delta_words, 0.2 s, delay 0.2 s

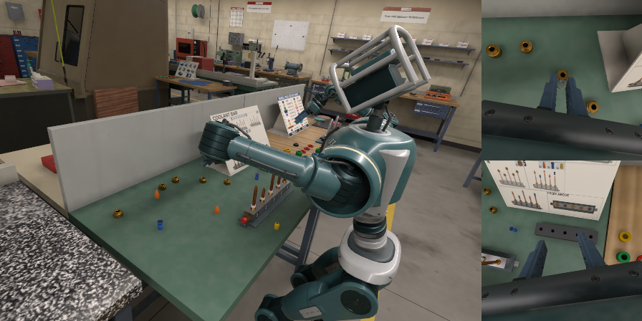R 324 323 1268, -60 79 14, 22 -1 98, 50. L -95 469 971, -39 76 51, 80 1 60, 15. Base. Camera 586, 4 42 91, 99 -10 0

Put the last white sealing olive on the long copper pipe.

R right 2 up 1 near 2 tipaway 0 L right 2 up 2 near 1 tipaway 0 close 15 B406501501
